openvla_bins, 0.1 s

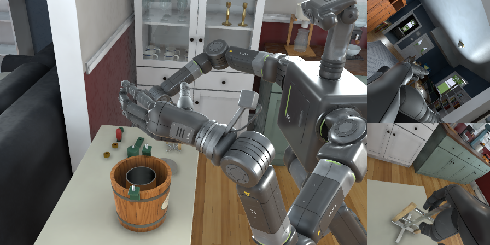R -45 7 1645, 1 84 55, 64 -43 64, 26, tips 14 26 124, 23 67 126, 7 67 125, -10 40 66, -21 39 60. L -52 -66 679, -33 -61 72, 93 -5 37, 96, tips 15 12 123, 21 -106 124, 4 -106 125, -13 -107 122, -28 -104 102. Base. Camera 964, 4 -87 -50

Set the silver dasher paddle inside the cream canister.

128 128 128 128 128 128 59 129 131 128 128 126 128 128 126 128 128 128 128 128 128 128 128 128 128 128 128 128 255 128 128 128 128 128 128 128 128 128 128 128 128 128 128 128 128 128 128
